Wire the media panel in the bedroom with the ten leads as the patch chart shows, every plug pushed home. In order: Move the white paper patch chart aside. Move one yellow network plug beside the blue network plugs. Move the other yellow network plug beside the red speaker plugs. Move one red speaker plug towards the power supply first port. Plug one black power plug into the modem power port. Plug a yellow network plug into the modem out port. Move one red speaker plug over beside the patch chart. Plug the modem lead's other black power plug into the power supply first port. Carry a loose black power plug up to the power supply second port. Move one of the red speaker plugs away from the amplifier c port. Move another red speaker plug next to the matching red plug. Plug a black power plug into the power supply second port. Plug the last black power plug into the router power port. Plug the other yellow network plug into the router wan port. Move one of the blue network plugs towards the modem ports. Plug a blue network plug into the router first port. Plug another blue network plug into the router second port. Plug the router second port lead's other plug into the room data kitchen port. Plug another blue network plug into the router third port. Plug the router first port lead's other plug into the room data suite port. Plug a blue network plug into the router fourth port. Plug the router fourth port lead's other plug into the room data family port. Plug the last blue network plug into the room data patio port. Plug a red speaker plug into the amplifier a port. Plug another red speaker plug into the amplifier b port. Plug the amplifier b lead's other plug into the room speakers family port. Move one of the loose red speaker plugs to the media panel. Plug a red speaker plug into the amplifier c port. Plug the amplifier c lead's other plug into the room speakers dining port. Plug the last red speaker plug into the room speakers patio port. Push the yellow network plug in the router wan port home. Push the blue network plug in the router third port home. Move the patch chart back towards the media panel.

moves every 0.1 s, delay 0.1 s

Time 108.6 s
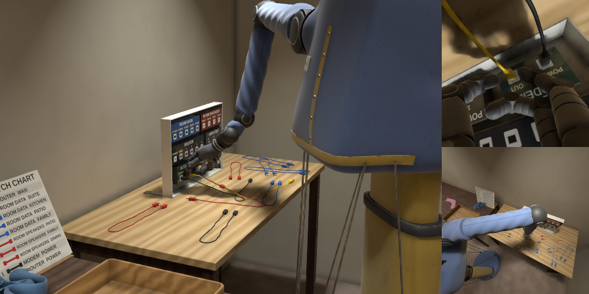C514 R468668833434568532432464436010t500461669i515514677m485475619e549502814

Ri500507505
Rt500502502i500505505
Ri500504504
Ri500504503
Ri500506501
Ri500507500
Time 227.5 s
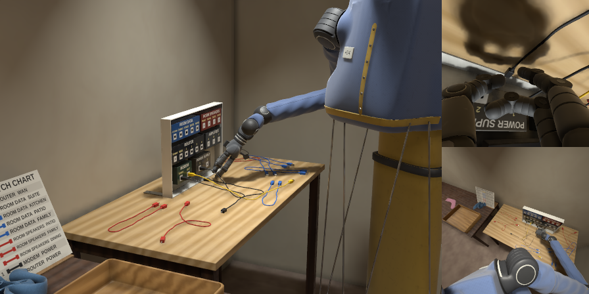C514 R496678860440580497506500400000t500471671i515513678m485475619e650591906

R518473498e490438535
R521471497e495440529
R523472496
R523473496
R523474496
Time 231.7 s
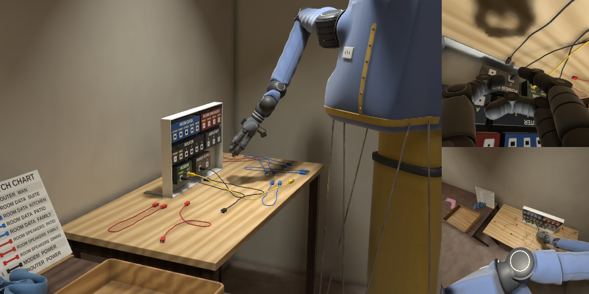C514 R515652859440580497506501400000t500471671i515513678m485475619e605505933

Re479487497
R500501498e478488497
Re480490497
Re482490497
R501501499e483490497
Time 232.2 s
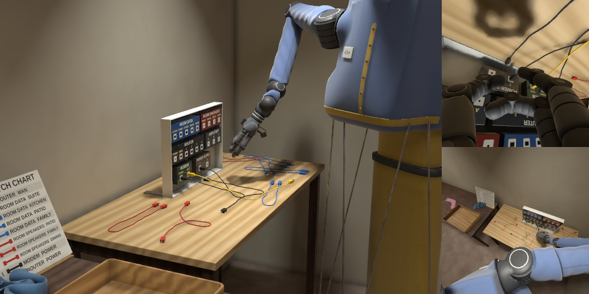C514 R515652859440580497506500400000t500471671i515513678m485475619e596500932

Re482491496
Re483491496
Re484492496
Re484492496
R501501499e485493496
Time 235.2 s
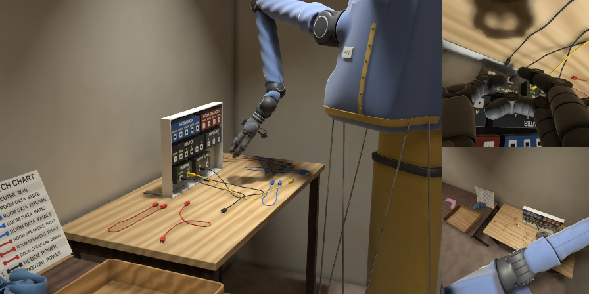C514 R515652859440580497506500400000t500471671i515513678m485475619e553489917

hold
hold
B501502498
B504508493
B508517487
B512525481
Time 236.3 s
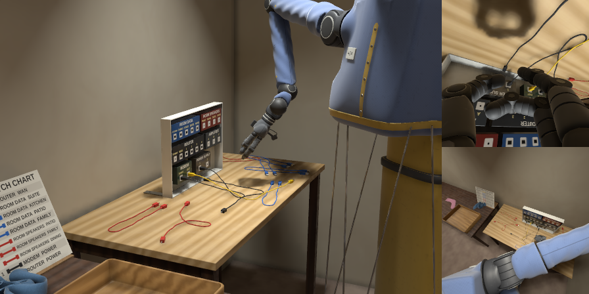C514 R527652852440580503495500400000t500471671i515513678m485475619e571489906

B531559452
B533562450
B534564449
B535564448
B535564448
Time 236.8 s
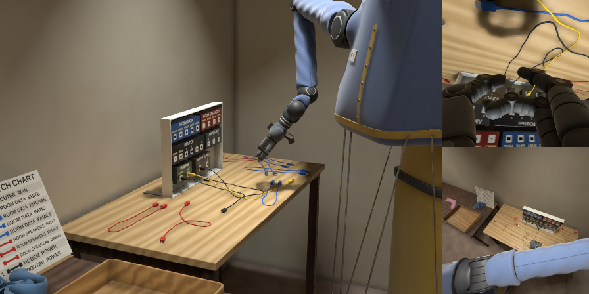C514 R545652838441580513478500403000t500471671i515513678m485475619e598489883

B534563448
B532561450
B531557454
B528553457
B525548461
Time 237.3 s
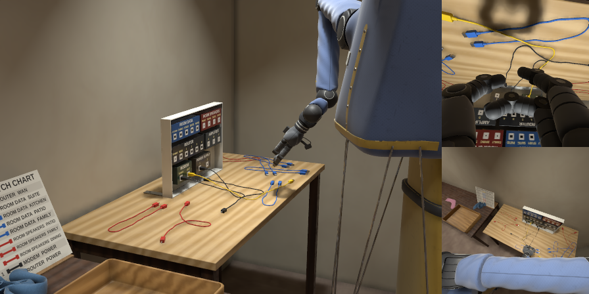C514 R560652820445580524460500408000t500471671i515513678m485475619e621489855

B522543466
B519536471
B515529477
B511521483
B506513490
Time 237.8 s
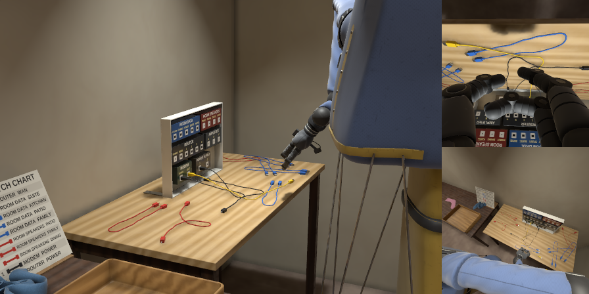C514 R569652806448580531449500414000t500471671i515513678m485475619e634489833

hold
hold
hold
hold
hold
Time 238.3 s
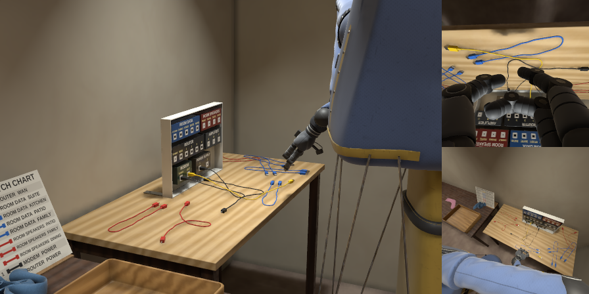C514 R570652805449580531448500415000t500471671i515513678m485475619e634489831

R491501509500496500500
R480505523500492500500
R469508537500488500500
R462508545501486500500
R459508550500485500500
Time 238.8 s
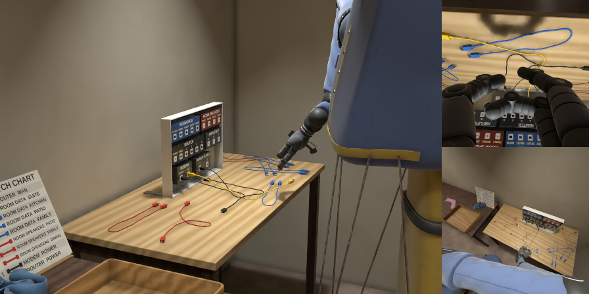C514 R562654813445580526457500410000t500471671i515513678m485475619e634486831

R459508551500486500500
R459507551500486500500
R459507550500486500500
R459506551501486500500
R458507550501487500500
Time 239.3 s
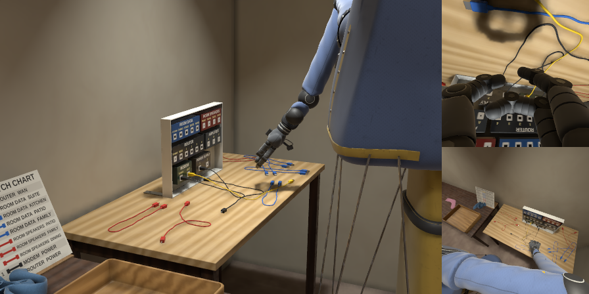C514 R540658840440580511482500402000t500471671i515513678m485475619e633489832

R457509548501487500500
R455512543501488500500
R451519528501492500500
R448525511501496500500
R453525498
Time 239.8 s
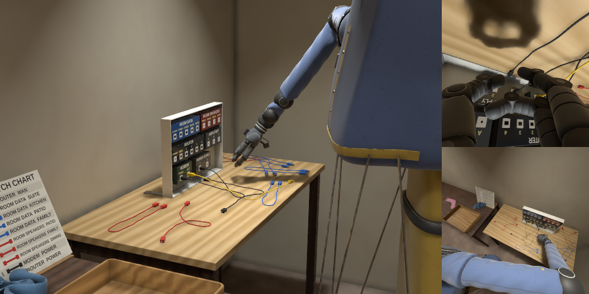C514 R513666864439579497505500400000t500471671i515513678m485475619e627515835

R463521493
R475515493
R484510494
R493505497
R497501498500500500500
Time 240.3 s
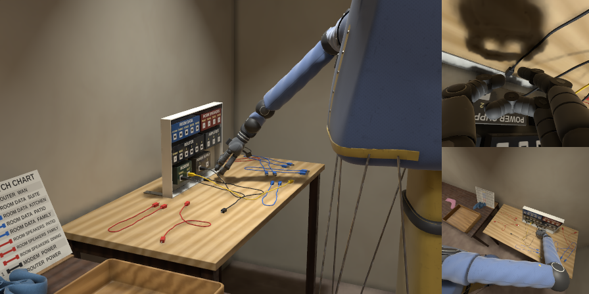C514 R498675862439579497506501400000t500471671i515513678m485475619e622528834

hold
hold
hold
hold
R502499499
R503498498
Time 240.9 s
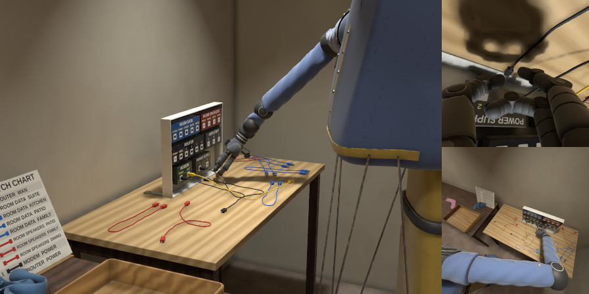C514 R497675862439579497506501400000t500471671i515513678m485475619e622529834

hold
hold
hold
R497507500
R493514500
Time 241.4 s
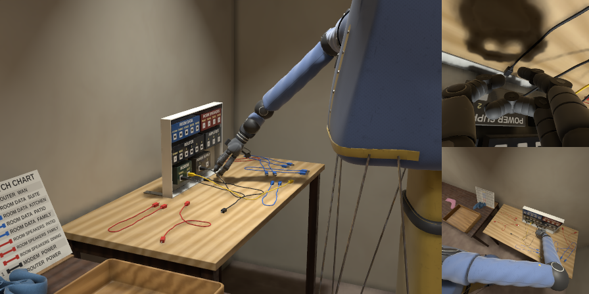C514 R497675862439580497506501400000t500471671i515513678m485475619e622529834

R494517500
R499515502
R506509507
R511504512
R515502515
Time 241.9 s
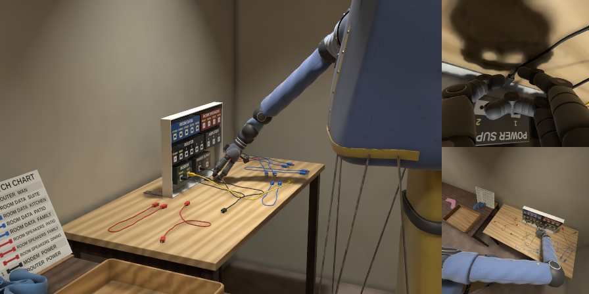C514 R497681865439579497506501400000t500471671i515513678m485475619e620535834

R516502514
R518502513i500499500
R520502510
R521502507i500498501
R522502506
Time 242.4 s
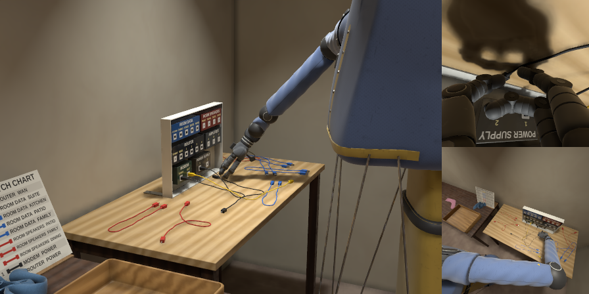C514 R504681871439579497506500400000t500471671i515512678m485475619e622533834

R523502505i500500501
R523502504i500502501
R522502504i500504501
R522502504i500506501
R522503502i500507500
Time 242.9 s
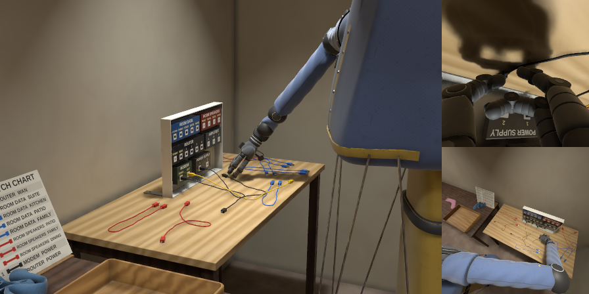C514 R515681874439579497506501400000t500471671i515512678m485475619e625527834

R523503500i500506500
R524502499
R523502499i500503502
R523502498i500499502
R522501497i500496503
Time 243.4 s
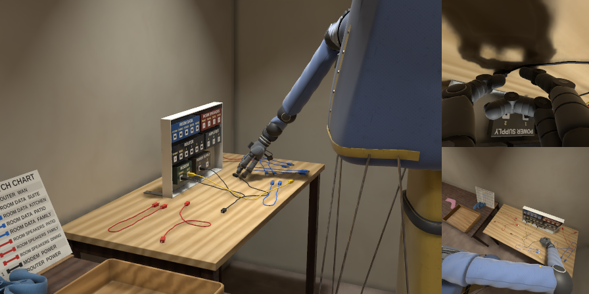C514 R525681875439579497506501400001t500471671i515515678m485475619e626523835

R517496496i500495503
R511490495i500495502
R504484495i500498499
R500480496i500501498
R499482496i500503498
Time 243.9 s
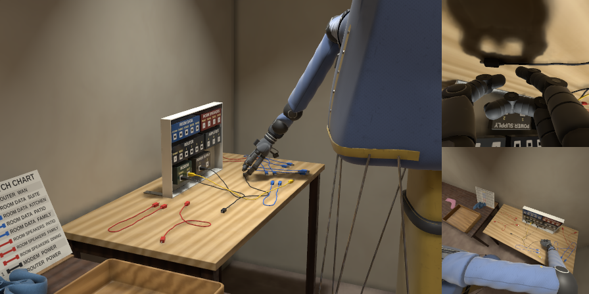C514 R530676873439580498505501400000t500471671i515509679m485475619e627513835

R499486496
R500492497
hold
hold
hold
R501499500499506500500
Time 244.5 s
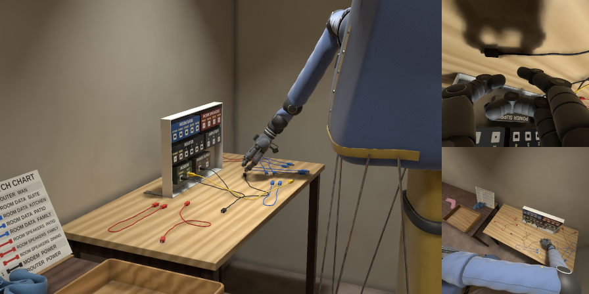C514 R530672872439580497506501400000t500471671i515512678m485475619e628510835

R501498502497513500500
R500497503495520500500
R500497504494525500500
R500496505493528500500
R500497505493528501500
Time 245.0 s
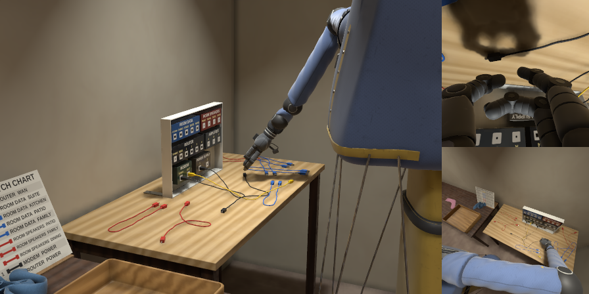C514 R530671875441580512469491405000t500471671i515512678m485475619e628507834

R500497504493528501500
R500497504493527502500
R500496505494527503500
R500497505494528503500
R500497504495528504500
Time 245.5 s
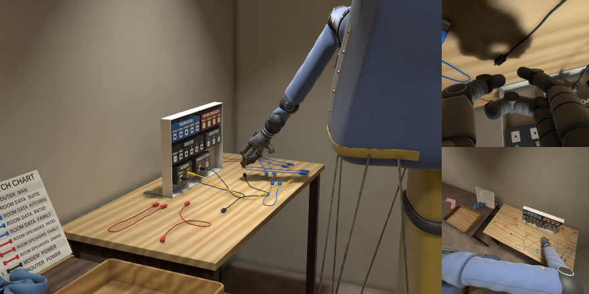C514 R530669878447580528432480430000t500471671i515512678m485475619e628506834

R500497504495527504500
R500497505496527505500
R499497505496528505500
R499497504497528506500
R499497505497528506500
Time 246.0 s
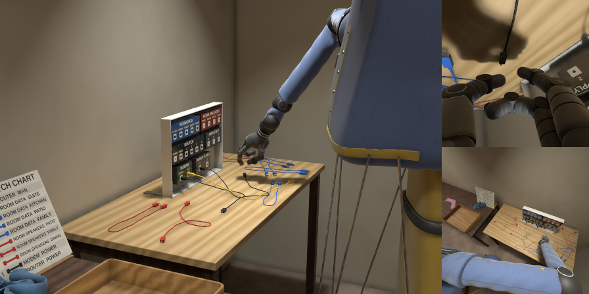C514 R529668882460579546409466478000t500471671i515512678m485475619e628509835

R500499505498527506500
R499502505498526506500
R500514503499521505500
R499524502500515503500
R501525500500508501500
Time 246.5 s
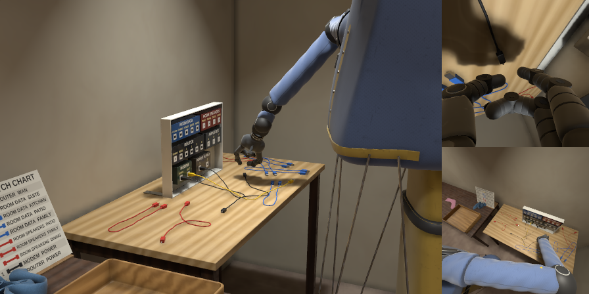C514 R529673885473577557411457517000t500471671i515512678m485475619e625520835

R501518499500503501500
R502509499
R501503498
hold
hold
R501504498
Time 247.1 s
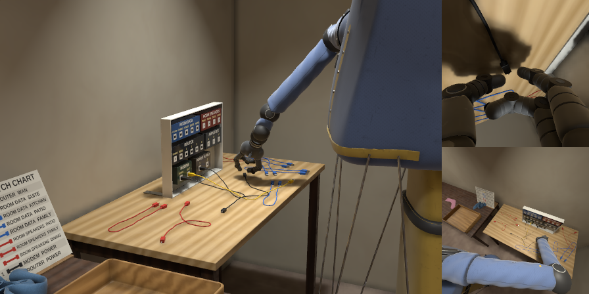C514 R529678885474577558412456519000t500471671i515512678m485475619e624525835

R502508497
R503510497
R502509498
R501508498
R501505498
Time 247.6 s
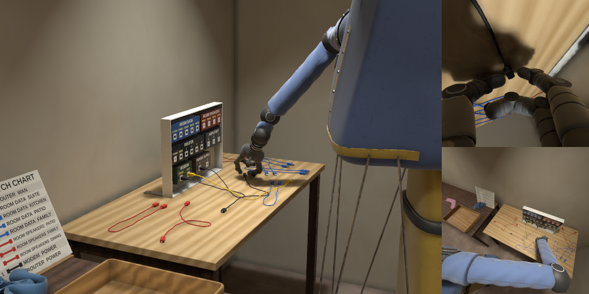C514 R530681885474577558412456519000t500471671i515512678m485475619e623528835

R501502499t500501499
Rt500501496
Rt500498496
R500501499500500500500t500496496
Rt500499500
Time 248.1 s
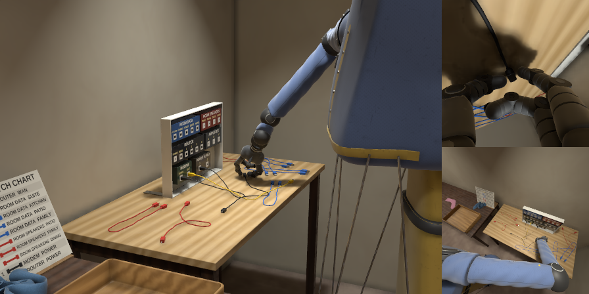C514 R530683885474577558412456519000t500473667i515512678m485475619e623529834

Rt500502501
Rt500507501
R501499499500499500500t500507501
Rt500500503
R502499499t500496503
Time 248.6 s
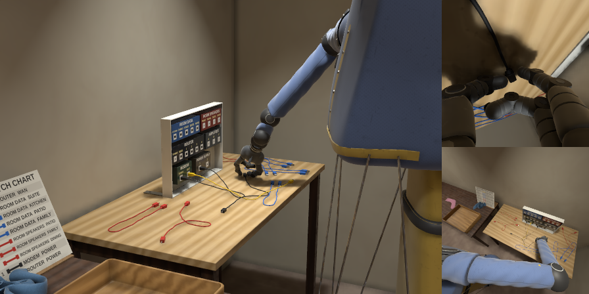C514 R530683885474577558412457518000t500478667i515512678m485475619e623529834

Rt500494503
R501500499
Rt500497499
Rt500496496i500488492
Rt500494496i500481490
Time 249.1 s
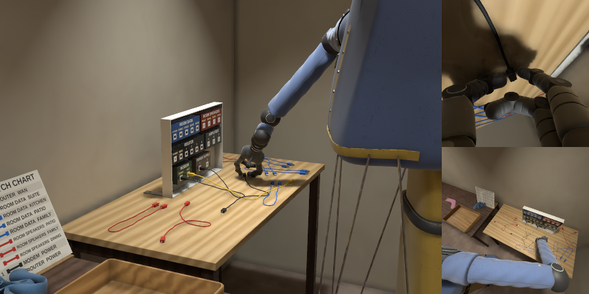C514 R530683885474577558412457518000t500473667i515510677m485475619e623528834

Rt500495496i500482489
Rt500500495i500484488
Rt500507496i500482487
Rt500511497i500479484
Ri500480484
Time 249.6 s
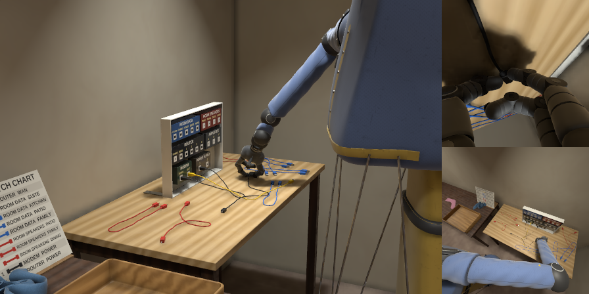C514 R530683885474577558412457518000t500468663i515495667m485475619e623529834

hold
Rt500511497
Ri500480484
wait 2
R501486499
R500471499500499500500
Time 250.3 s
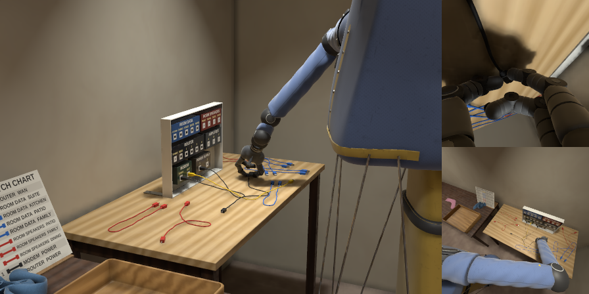C514 R530681885474577558412457518000t500468663i515495667m485475619e624527835

R499456497500497500500
R498452492501493499500
R495462484502484498500
R491478477502476497500e511475498
R490489473503471496500e509482498
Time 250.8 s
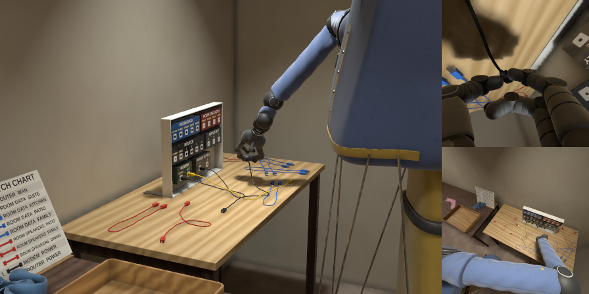C514 R528662879465577553409459498000t500468663i515495667m485475619e629509834

R489491473504470497500
R491492473504470497500
R489491472504470498500
R487491474505471499500
R481491479505472499500
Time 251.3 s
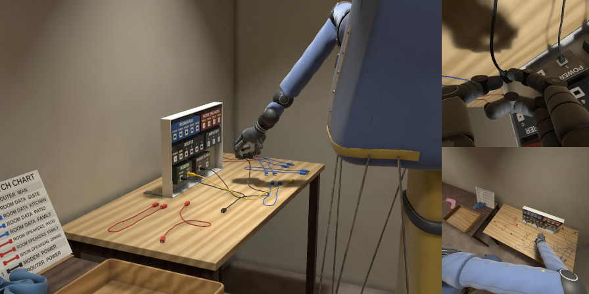C514 R521657865446576535421467449000t500468663i515495667m485475619e630501834

R468491495503480499500
R455493511501490500500
R450503520
R454512520
R469522514
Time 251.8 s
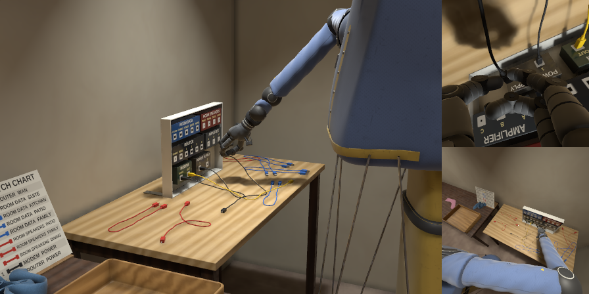C514 R499657869440576526431469434000t500468663i515495667m485475619e627514835

R483526508
R492523503
R496516501
R499509499
hold
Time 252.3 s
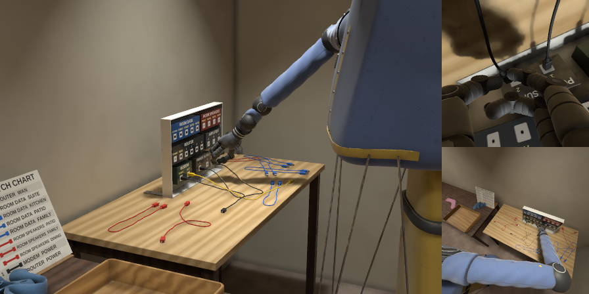C514 R493667872440576527431469434000t500468663i515495667m485475619e623526835

hold
hold
R498501499501500500500
R495502499502500499500
R494502499502499499500
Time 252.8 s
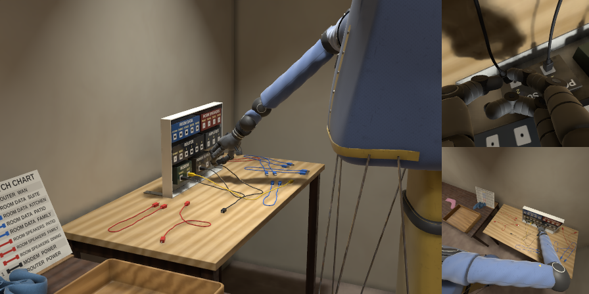C514 R493668872440576527431469434000t500468663i515495667m485475619e623527835

R495501499502499499500
R496500499
R497500499
R499500499501500500500
R500500499
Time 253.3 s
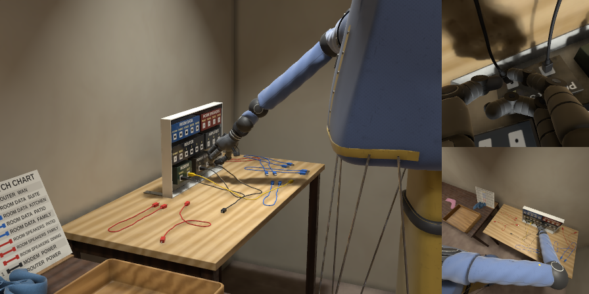C514 R490669872441576529431472433000t500468663i515495667m485475619e621530834

hold
hold
R499499499501500499500
R498499500501499498500
R498500500
R498500500
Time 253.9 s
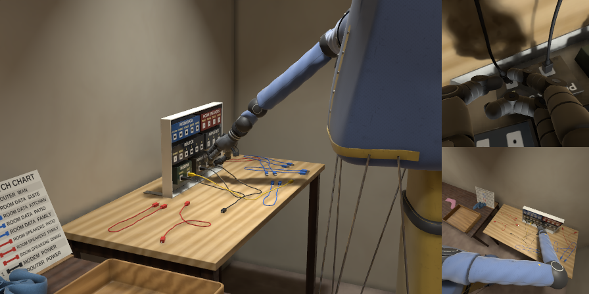C514 R489669872442576529431474432000t500468663i515495667m485475619e621530834

R498500500
R497500501
hold
hold
hold
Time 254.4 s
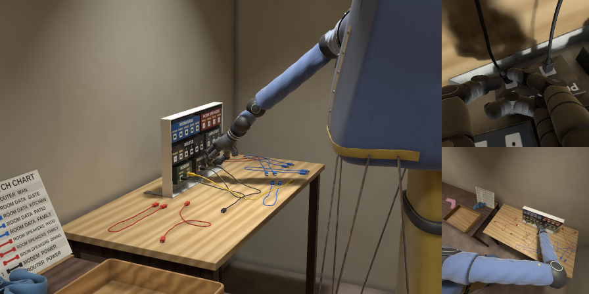C514 R488669873443577529431474432000t500468663i515495667m485475619e620532834

R498499501500500499500
R496498501
R497498501501500502500
R498499501503500506500
R500500501504499509500
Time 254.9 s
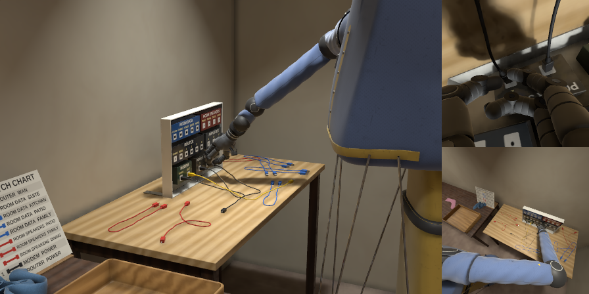C514 R488669873442576529431474432000t500468663i515495667m485475619e620532834

R500499501505499509500
R499498501503499506500
hold
hold
R496498501501500501500
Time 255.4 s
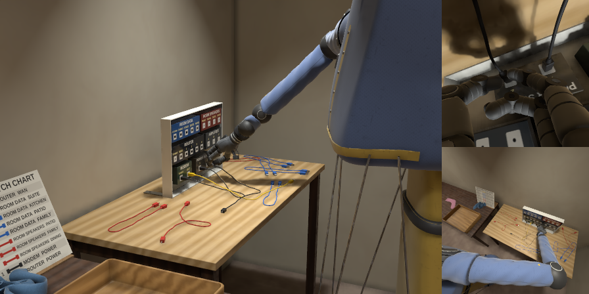C514 R488669873435569532435471430000t500468663i515495667m485475619e621532834

R494498502
R493498503
R492498504
hold
hold
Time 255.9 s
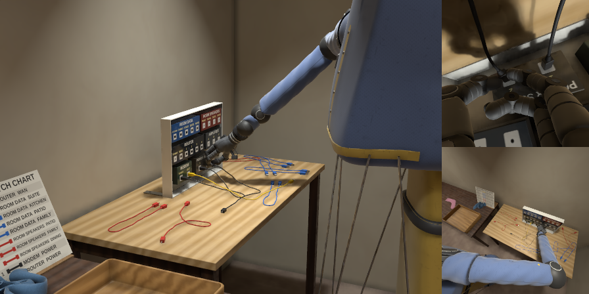C514 R486669873435569532435471430000t500467664i515495666m485475619e621533834

hold
Ri500481486
R500499501
hold
R501499501
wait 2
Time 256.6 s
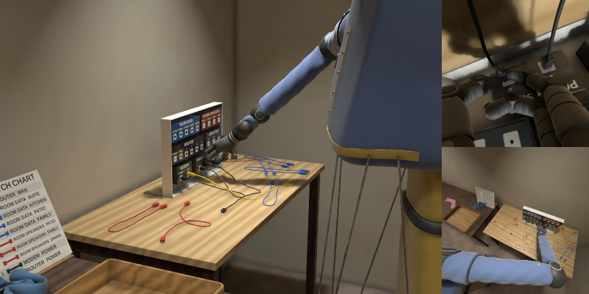C514 R486668873435569532435471430000t500467664i515495666m485475619e621533834

Rt500501500i500503504
Rt500500499i500518510
Rt500501500i500524511
R500499500i500526510
Rt500500501i500517507
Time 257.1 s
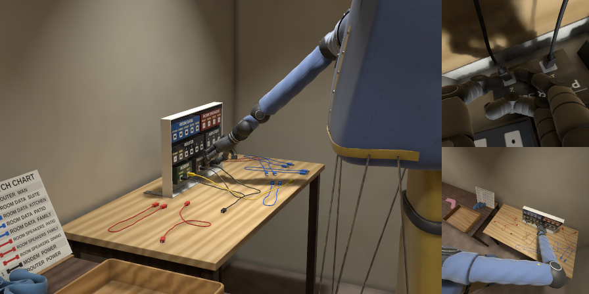C514 R486669874435569532435471430002t500468664i515509674m485475619e621533834

Ri500512506
Ri500508505
Ri500505505
Ri500504505
Ri500505505
